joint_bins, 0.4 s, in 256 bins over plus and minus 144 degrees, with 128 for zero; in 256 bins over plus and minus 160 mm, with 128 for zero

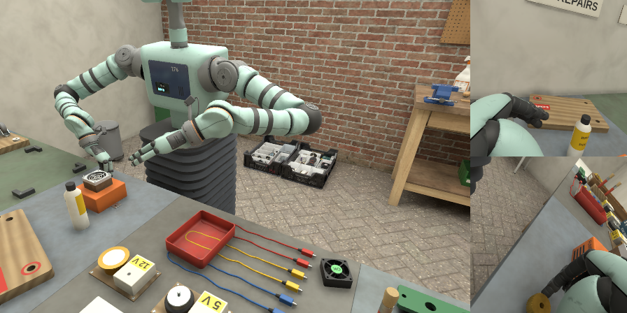R joints 45 53 -60 118 84 -60 2, 359 -83 15, 0 0 -100, 16 99 0, 16, tips 13 20 105, 13 58 105, 6 38 53. L joints 11 74 -5 124 103 -45 63, 435 228 219, 1 -82 -58, -100 -1 0, 81, tips 13 10 103, 18 -89 104, 3 -89 105. Torso joints 283. Base. Camera 889 740 544, -78 -44 -45, -50 86 3

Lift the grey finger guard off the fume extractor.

128 128 128 128 128 128 128 76 128 126 128 128 130 128 127 127 134 128 128 128 128 128 128 128 255 128 128 128 128 128 128 128 128 128 128 128 128 128
